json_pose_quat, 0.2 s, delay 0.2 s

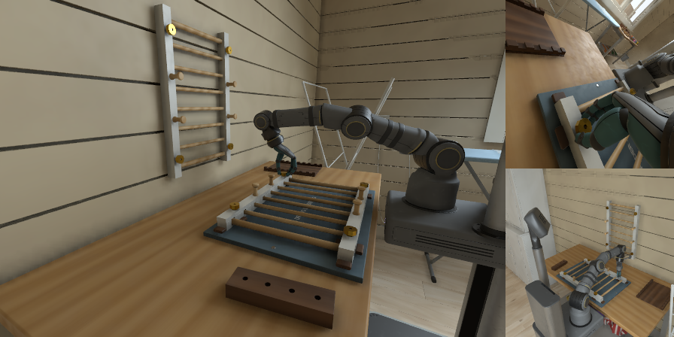R 538 54 60, 12 5 -99, -90 -41 -13, 20, tips 12 21 105, 20 54 106, 6 54 105. Base. Camera 207 930 309, 46 -85 -24, -88 -47 0
{"arm": {"position": [0.538, 0.054, 0.060], "rotation": [0.054, -0.838, 0.541, -0.036], "gripper": 0.020, "thumb": [0.012, 0.021, 0.105], "index": [0.020, 0.054, 0.106], "middle": [0.006, 0.054, 0.105]}, "base": [0.000, 0.000, 0.000]}

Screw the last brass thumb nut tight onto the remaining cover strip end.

{"arm": {"position": [0.536, 0.054, 0.062], "rotation": [0.063, -0.918, 0.390, -0.027], "gripper": 0.027, "thumb": [0.012, 0.018, 0.104], "index": [0.020, 0.058, 0.106], "middle": [0.006, 0.057, 0.105]}}
